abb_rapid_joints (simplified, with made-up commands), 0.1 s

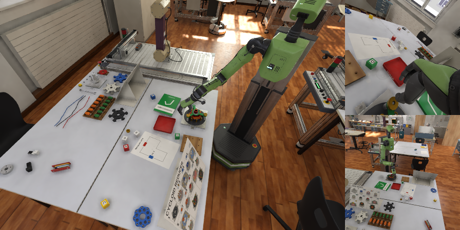R joints 10 24 95 -77 43, 523 -368 842, 0 0 -100, 76 -65 0, 36, tips 15 21 124, 24 72 126, 6 72 125, -10 40 66. Torso joints 746. Base. Camera 1274 119 1789, -52 -42 -74, -66 75 3
MoveAbsJ [9.9,24.4,95.4,-77.1,42.6], v10, fine, tool0;
g_MoveTo 35.8;
Set_thumb [14.6,21.4,124.3];
Set_index [23.8,72.2,125.5];
Set_middle [6.2,72.2,125.3];
Set_ring [-9.9,40.3,66.1];
Set_torso [746.5];
Set_base [0.0,0.0,0.0];

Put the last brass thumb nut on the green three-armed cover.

MoveAbsJ [10.0,24.4,95.2,-76.9,42.7], v10, fine, tool0;
g_MoveTo 35.6;
Set_thumb [14.1,21.4,124.3];
Set_index [23.8,72.5,125.7];
Set_middle [6.4,72.2,125.6];
Set_ring [-9.9,39.7,65.3];
Set_base [2.1,0.0,-0.3];
